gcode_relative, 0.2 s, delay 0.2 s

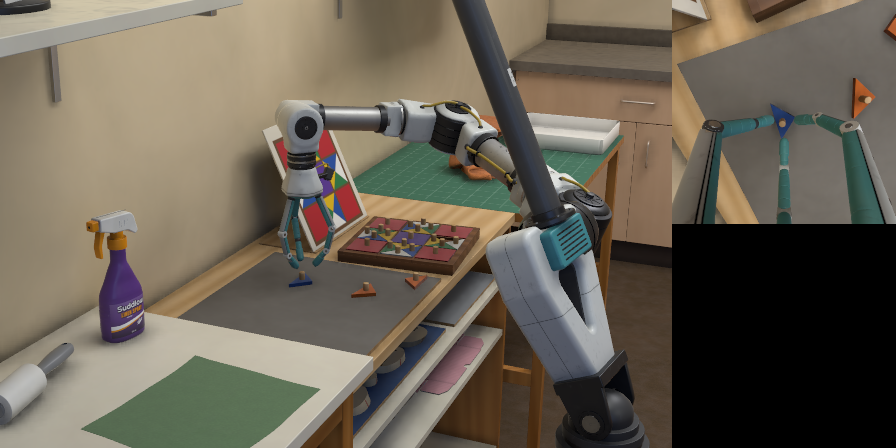R 678 -42 819, -1 -1 -100, -79 61 0, 35, tips 0 -24 199, 21 12 200, -21 12 200. Base. Camera -509 1644 1590, 52 -79 -32, -84 -55 0

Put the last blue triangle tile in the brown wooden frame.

G91 G1 X-0.2 Y-0.7 Z-0.8
